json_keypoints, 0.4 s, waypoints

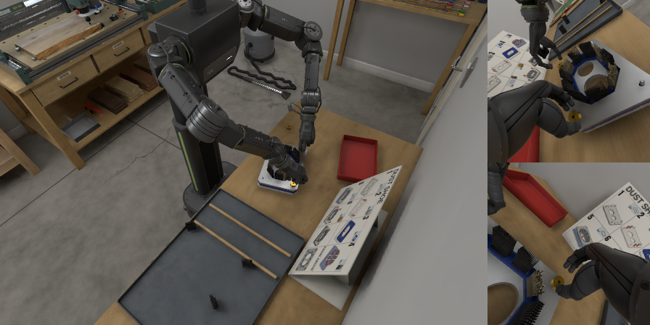R 546 -102 925, 1 1 -100, 94 34 1, 31, tips 12 18 105, 20 61 105, 5 61 105, -8 34 52, -18 32 48. L 477 76 920, -1 4 -100, -47 88 4, 27, tips 13 -20 104, 20 -60 106, 5 -59 105, -9 -34 53, -18 -33 48. Base. Camera 823 -736 1873, -41 48 -78, 80 59 -5
{"right": {"points": [545.0, -103.9, 1045.5, 522.4, -111.0, 925.1, 570.3, -93.6, 925.9], "thumb": [12.4, 17.8, 104.6], "index": [19.6, 61.4, 105.1], "middle": [5.3, 61.2, 105.4], "ring": [-8.2, 34.3, 52.1], "little": [-18.1, 32.4, 47.8]}, "left": {"points": [478.3, 71.6, 1039.5, 465.8, 97.0, 920.6, 487.9, 55.6, 918.6], "thumb": [12.5, -19.8, 104.0], "index": [19.7, -59.7, 105.5], "middle": [5.3, -59.1, 105.1], "ring": [-8.7, -33.8, 52.9], "little": [-18.2, -33.1, 48.3]}, "base": [0.0, 0.0, 0.000]}

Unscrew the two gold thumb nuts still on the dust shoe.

{"right": {"points": [543.3, -106.9, 1030.8, 518.8, -98.2, 910.9, 567.4, -114.8, 910.7], "thumb": [12.3, 17.9, 104.6], "index": [19.6, 62.2, 105.6], "middle": [5.3, 61.3, 105.4], "ring": [-8.2, 34.2, 54.5], "little": [-17.6, 32.1, 48.9]}, "left": {"points": [482.4, 75.6, 1030.7, 487.0, 100.2, 910.9, 479.0, 53.7, 910.4], "thumb": [12.6, -19.7, 104.0], "index": [19.7, -59.8, 105.5], "middle": [4.9, -59.2, 105.0], "ring": [-8.7, -33.8, 54.7], "little": [-17.3, -32.9, 49.7]}, "base": [0.0, -0.1, 0.000]}
